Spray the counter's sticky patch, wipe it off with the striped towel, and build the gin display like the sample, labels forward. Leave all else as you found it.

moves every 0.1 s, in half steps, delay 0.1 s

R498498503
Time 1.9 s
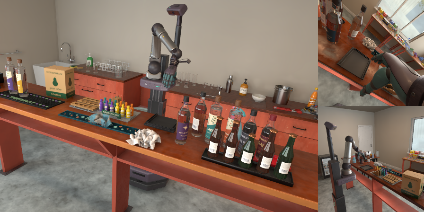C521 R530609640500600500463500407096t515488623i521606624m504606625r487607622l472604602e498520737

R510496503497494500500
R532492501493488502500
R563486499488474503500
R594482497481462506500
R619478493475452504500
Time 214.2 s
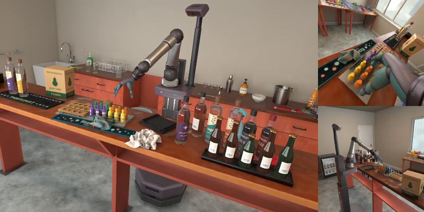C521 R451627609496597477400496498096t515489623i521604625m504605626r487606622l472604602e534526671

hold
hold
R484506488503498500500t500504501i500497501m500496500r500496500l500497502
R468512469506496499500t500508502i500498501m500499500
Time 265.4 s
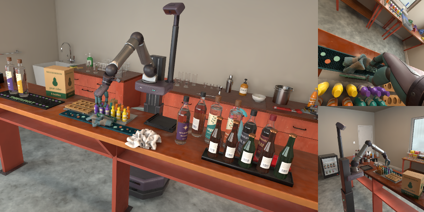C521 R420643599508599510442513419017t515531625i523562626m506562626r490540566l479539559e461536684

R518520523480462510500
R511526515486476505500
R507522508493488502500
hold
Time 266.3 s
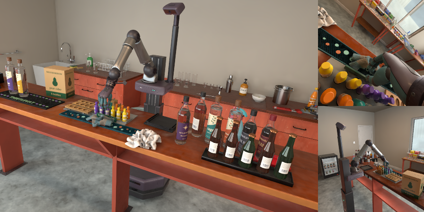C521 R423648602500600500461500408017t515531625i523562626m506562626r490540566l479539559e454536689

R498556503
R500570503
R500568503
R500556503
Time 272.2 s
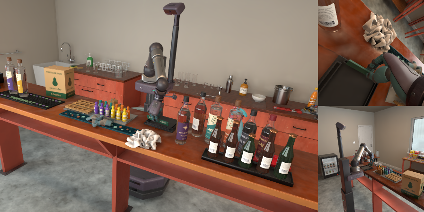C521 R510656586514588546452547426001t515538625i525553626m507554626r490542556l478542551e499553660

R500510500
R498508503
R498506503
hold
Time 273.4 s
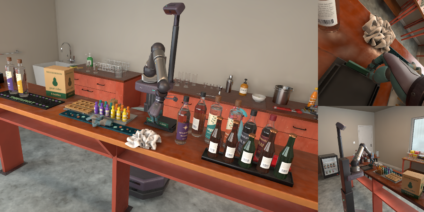C521 R510658585508593536451535420001t515538625i525553626m507555626r490542556l478542551e504550663

R514498518460496520500
R517500515463496517500
R513504512468498509500
R505506511476498499500
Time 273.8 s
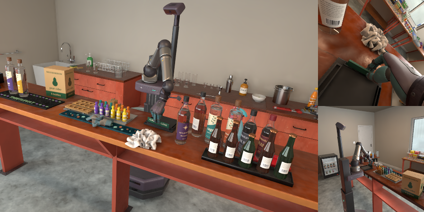C521 R512659587498599515450512414001t515538625i525553626m507554626r490542556l478542551e516546671

R497508510481498496500
R496508509482498494500
R497508510485500497500
R497506510486500499500
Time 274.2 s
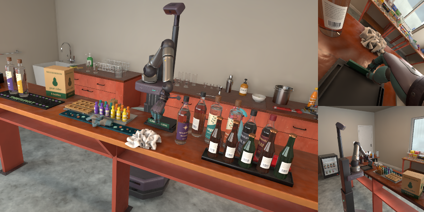C521 R512660588500600504451504413001t515538625i525553626m507554626r490542556l478542551e521545674

hold
hold
hold
hold
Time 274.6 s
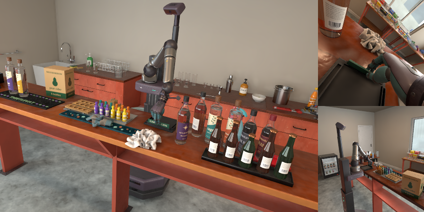C521 R512661588500600501451500413001t515538625i525553626m507554626r490542556l478542551e524546676

Rt502513496i498493498m499493497r500501500
Rt501504499i499498499m500498499
R500496503t500499500i500501500m500501500r500499500
Rt500497500i500503500m500503500r500499500
Rt500495500i500505500m500505500
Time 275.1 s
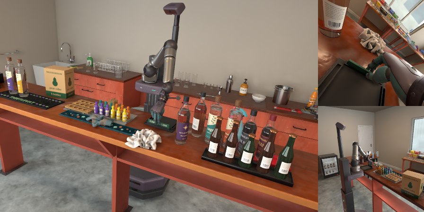C521 R512661588500600501451500413005t515536626i525555626m507556626r490542556l478542551e524546676

Rt500492499i500510499m500509499r500500503l500499501
Rt500495499i499507499m499506499r500499504l501498505
Rt500498499r500499508l500499504
Rm499500500r500499506l500499503
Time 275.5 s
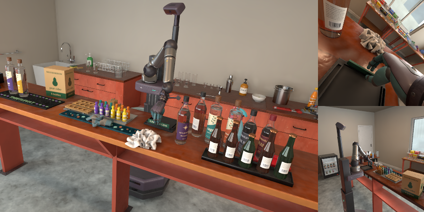C521 R512661588500600501451500413018t515530625i524563625m507563625r490541561l478540555e524546676

Rt500501500i500499500l500500502
R498496503r500500502
R498484503r500500502l501500502e486490502
R498474503
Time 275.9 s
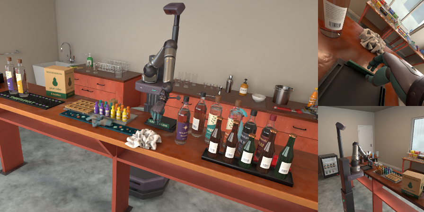C521 R512660588500600501451500413017t515531625i524562625m506563625r490540565l478540557e524545676

R498474503l500500502
hold
hold
hold
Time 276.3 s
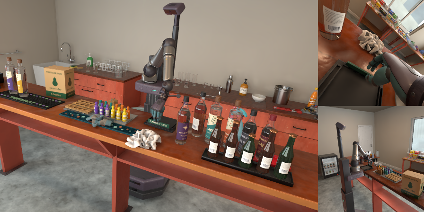C521 R512657588500600501451500413017t515531625i524562625m506563625r490540566l478540559e522543677

Rl501499501
hold
Rt500499500i500503501m500499500
Rt499490502i499513503m499492494
Rt499475502i496528502m499482476
Rt500464499i493536498m500483461
Rt501466497i494530496m501489461
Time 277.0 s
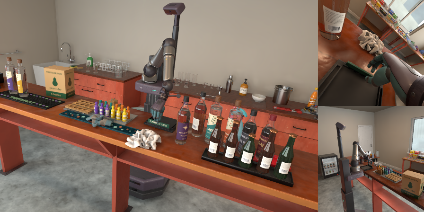C521 R512657588500600501451500413035t514516627i522582628m505549610r490540566l479539560e522543677

Ri495517496m501498473
hold
hold
Rm500500498
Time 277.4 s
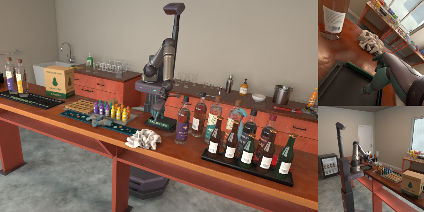C521 R512657588500600501451500413071t515488623i516605624m506543575r490540566l479539560e522543677

hold
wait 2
R484480505498494499500t500511502i500491502
R462462507498486499500t500517502i500483502
R427444516500470500500t500516501
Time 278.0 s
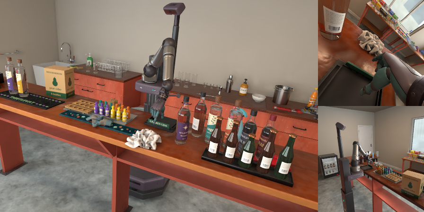C521 R510655588500600500453500412059t515496625i516597626m506543574r490540566l479539560e519541678

R399438525500456500500t500504501i500496501m500500499r500500499
R392444532500452500500t500503500i500498500m500501500r499500500
R401454534498454499500t500504500i500496500m500500499r500500499e355452532
R414462533498458499500t500500499i500501499m500500501r500500501e359466533
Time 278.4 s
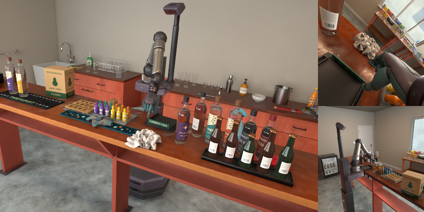C521 R494646593500600501476501403046t515505625i516588626m506544574r490540566l479539560e498532682

R421466534500460500500t500498499r501500500e358476537
R422470535500462500500t500503500i500497500m500500499r500500499l500500499e354486544
R424472536500462500500t499500500i499500500m500500499r499500500l500501500e352496550
R424472539500462500500t500506500i500495500r499500499l500500499e353504555
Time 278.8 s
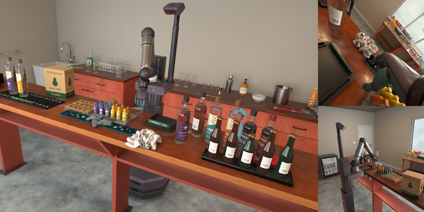C521 R482642598500600501498501400045t515506625i515588626m506544573r490540566l479539559e475528689

R426472540500460500500t499500500i500501500m500500501r500500501l500500501e356512561
R421474546500458500500t500505500i500495500m500500499r500500499l500500499e357522569
R415474552498454499500t500498500i500501500m500500501r500500501l500500501e360530579
R407474558498450499500e368536584
